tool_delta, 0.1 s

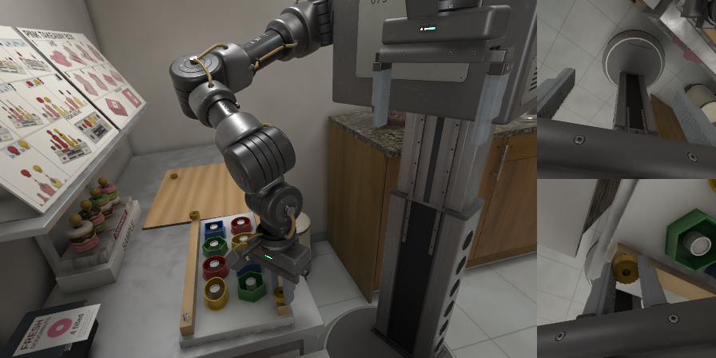R -11 442 403, 0 100 0, -77 0 64, 25. L 185 111 350, 0 100 0, -61 0 79, 110. Base. Camera 506, -4 44 90, 100 8 0

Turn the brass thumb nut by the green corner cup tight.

R500500500500500562475 L500500500 B500500500
